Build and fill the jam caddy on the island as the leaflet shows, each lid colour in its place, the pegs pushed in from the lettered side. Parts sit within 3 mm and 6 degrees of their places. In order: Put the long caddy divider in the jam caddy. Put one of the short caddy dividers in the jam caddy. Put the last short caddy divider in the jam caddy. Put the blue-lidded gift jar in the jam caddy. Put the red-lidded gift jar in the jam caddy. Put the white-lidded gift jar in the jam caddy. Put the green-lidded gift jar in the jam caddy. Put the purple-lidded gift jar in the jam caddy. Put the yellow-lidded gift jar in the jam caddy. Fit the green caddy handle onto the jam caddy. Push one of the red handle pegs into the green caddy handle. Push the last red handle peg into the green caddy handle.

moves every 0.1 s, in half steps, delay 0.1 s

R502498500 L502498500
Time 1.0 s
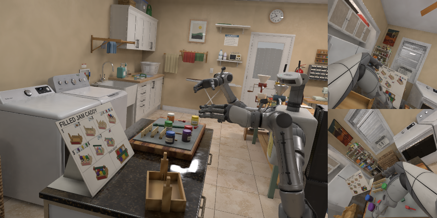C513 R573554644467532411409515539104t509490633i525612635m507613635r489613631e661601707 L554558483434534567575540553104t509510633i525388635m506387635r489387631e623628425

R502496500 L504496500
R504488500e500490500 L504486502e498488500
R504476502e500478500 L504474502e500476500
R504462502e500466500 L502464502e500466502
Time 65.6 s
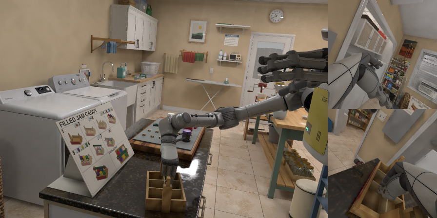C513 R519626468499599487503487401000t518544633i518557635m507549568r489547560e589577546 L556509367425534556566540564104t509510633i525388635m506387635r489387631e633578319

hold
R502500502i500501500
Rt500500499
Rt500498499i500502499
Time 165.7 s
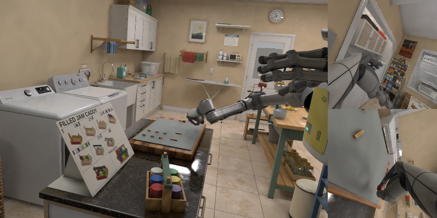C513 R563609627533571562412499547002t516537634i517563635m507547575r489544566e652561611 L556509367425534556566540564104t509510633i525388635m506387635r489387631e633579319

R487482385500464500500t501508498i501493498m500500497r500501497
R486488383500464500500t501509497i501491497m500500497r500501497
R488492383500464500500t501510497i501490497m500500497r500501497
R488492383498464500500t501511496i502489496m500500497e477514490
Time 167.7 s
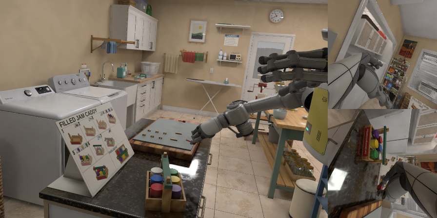C513 R544599508448570549431500428002t516538634i518563635m507548568r489546561e612574585 L556509367425534556566540564104t509510633i525388635m506387635r489387631e633578319

R487490389498462500500e448494452
R485490389498462500500
R485490391498462500500
R485490391498462500500
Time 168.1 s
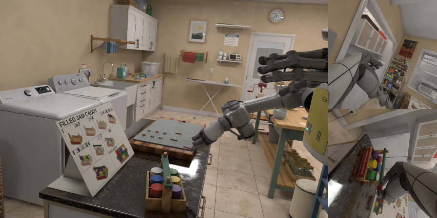C513 R541597484437570534452500412002t516538634i518563635m507548568r489546561e601573574 L556509367425534556566540564104t509510633i525388635m506387635r489387631e633578319

R485488391498462500500
R485488391498462500500e453476446
R485490391498462500500e455474443
R483490391498462500500e457472441
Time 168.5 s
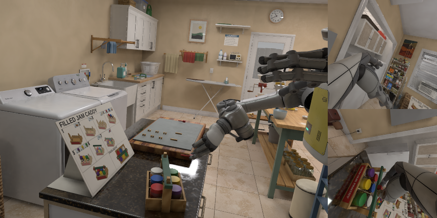C513 R537595461431570517477500403002t516538634i518563635m507548568r489546561e592569562 L556509367425534556566540564104t509510633i525388635m506387635r489387631e633578319

R483496395498464498500
R486506401498464498500
R488524421496472500500
R491540445496480500500
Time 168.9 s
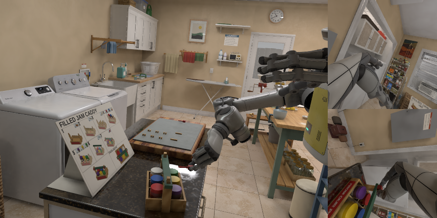C513 R533597439429570500500500400002t516538634i518563635m507548568r489546561e585565550 L556509366425534556566539564104t509510633i525388635m506387635r489387631e633578319

R498542472498488500500
R499532492
R500518502t503510497i501491497r500501499
Rt503506499i500495499
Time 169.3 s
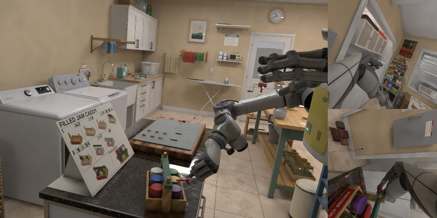C513 R533604435429570496505500400002t516538634i518563635m507548568r489547560e586569547 L556509367425534556566540564104t509510633i525388635m506387635r489387631e633578319

Rt502504499i499497499m500500501r500500501
Rt503504499m500500502r500499502
Rt502504499i500495499
Rt502504499m500500502r500499502
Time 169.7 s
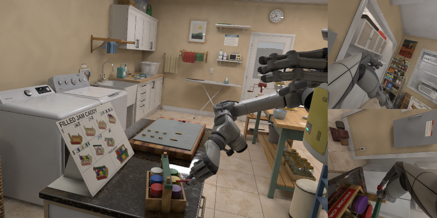C513 R533604435429570496505499400003t516538634i517564635m507548569r489546562e586569547 L556509367425534556566540564104t509510633i525388635m506387635r489387631e633578319

Rt503504499
R504498502t503505499i501494498
Rt503505499
R504498504t503505499
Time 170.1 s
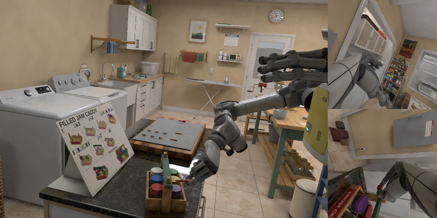C513 R533604435429570496505499400003t516537634i517564635m507548570r489545563e586569547 L556509367425534556566540564104t509510633i525388635m506387635r489387631e633578319

R504498504t503505499
Rt503505499
Rt503505499
Rt503505499
